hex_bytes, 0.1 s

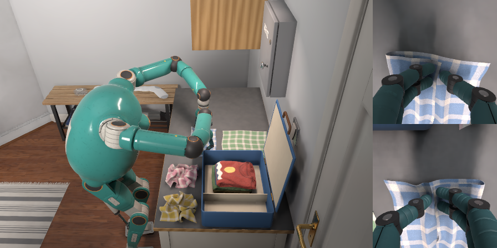R 41 1169 1341, -4 100 1, -100 -4 2, 6, tips 0 -13 146, 12 10 147, -12 10 147. L 43 1168 1531, -4 100 1, 100 4 -2, 7, tips 0 15 146, 12 -8 147, -12 -10 147. Base. Camera 1187, -3 59 80, 100 4 0

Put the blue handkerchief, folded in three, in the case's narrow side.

800800800800800800FFF8008197FA8007F07FB8007E97FC800800800800800800FFF8007EE7FB8008157FA800818801800800800
